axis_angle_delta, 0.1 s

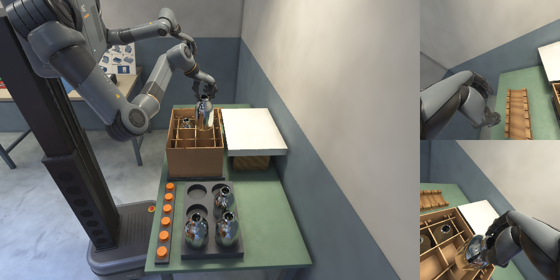R 496 22 388, -1 0 -100, 97 23 -1, 30, tips 17 22 123, 25 68 125, 6 70 125, -14 43 56. L 479 401 452, 1 0 -100, -90 -43 -1, 44, tips 17 -16 124, 26 -77 124, 6 -77 125, -13 -40 66. Base. Camera 332 -850 832, 17 77 -61, 98 -21 1

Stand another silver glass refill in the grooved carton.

right position: 0.9 3.4 0.1; rotation: 0.08 -0.05 1.00 5.5; gripper: 1.6; thumb: 0.2 2.1 -0.5; index: -0.1 -1.0 -0.2; middle: 0.0 -1.1 -0.3; ring: 0.0 0.0 0.0
left position: -0.1 0.0 0.0; gripper: 4.5; thumb: 0.0 0.0 0.0; index: 0.0 0.0 0.0; middle: 0.0 -0.1 0.0; ring: 0.0 0.0 0.0
base: 0.0 0.0 0.0
